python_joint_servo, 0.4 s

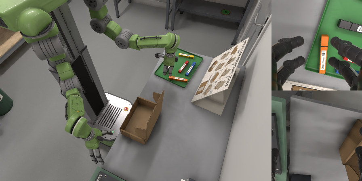R joints 42 -30 68 78 140 137 -13, 396 -404 951, 23 5 -97, -24 97 -1, 126, tips 19 -74 147, 18 74 147, -18 74 147, -18 -74 147. L joints 1 -6 53 64 57 -144 -26, 513 210 911, 0 -1 -100, -15 99 -1, 40, tips 19 28 147, 18 -28 147, -18 -27 147, -18 28 147. Torso joints 762. Base. Camera 747 -568 1900, -31 47 -83, 90 44 -9
right.servo_j([0.732, -0.523, 1.191, 1.356, 2.445, 2.395, -0.231])
right.gripper.move(0.126)
right.move_thumb(0.019, -0.074, 0.147)
right.move_index(0.018, 0.074, 0.147)
right.move_middle(-0.018, 0.074, 0.147)
right.move_ring(-0.018, -0.074, 0.147)
left.servo_j([0.018, -0.106, 0.924, 1.115, 0.989, -2.505, -0.445])
left.gripper.move(0.040)
left.move_thumb(0.019, 0.028, 0.147)
left.move_index(0.018, -0.028, 0.147)
left.move_middle(-0.018, -0.027, 0.147)
left.move_ring(-0.018, 0.028, 0.147)
torso.move(0.762)
base.move(0.000, 0.000, 0.000)

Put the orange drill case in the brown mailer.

right.servo_j([0.738, -0.527, 1.192, 1.359, 2.447, 2.396, -0.236])
right.move_thumb(0.019, -0.074, 0.146)
left.servo_j([0.015, -0.113, 0.930, 1.120, 0.990, -2.507, -0.441])
left.move_thumb(0.018, 0.028, 0.147)
left.move_index(0.018, -0.027, 0.147)
base.move(0.009, 0.015, 0.000)
